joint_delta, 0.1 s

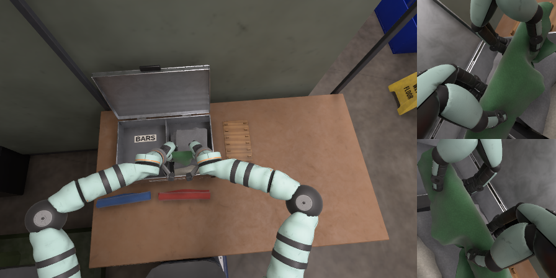R joints 106 52 -96 99 85 -57 76, 575 -74 987, 0 0 -100, 93 36 0, 15, tips 18 24 104, 17 54 106, 3 49 104. L joints 107 44 -96 91 89 -54 70, 580 20 986, 0 0 -100, -89 45 0, 17, tips 18 -23 105, 18 -56 106, 3 -50 105. Torso joints 235. Base. Camera 304 -98 1891, 34 -3 -94, -8 -100 0

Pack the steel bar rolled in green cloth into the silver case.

R504488499496499490522485t498523492i499482493m500494498 L494510504500507507473485t497481494i499515495m500505498 B500500500
